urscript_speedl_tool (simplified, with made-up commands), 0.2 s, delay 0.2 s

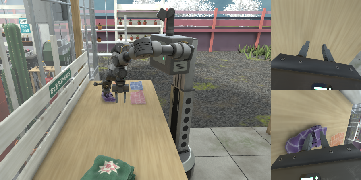R -270 626 1568, -25 75 61, -28 -66 70, 26. L -100 560 1247, 0 100 0, 100 0 3, 43. Base. Camera 1486, 0 36 93, 100 0 0

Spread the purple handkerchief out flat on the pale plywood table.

right: speedl(in_tool([-0.002, 0.023, 0.045, 0.00, 0.00, 0.00]), a=5)
right: rq_move(195)
left: speedl(in_tool([0.000, 0.000, 0.000, 0.00, 0.00, 0.00]), a=5)
left: rq_move(155)
set_base([0.000, 0.000, 0.00])
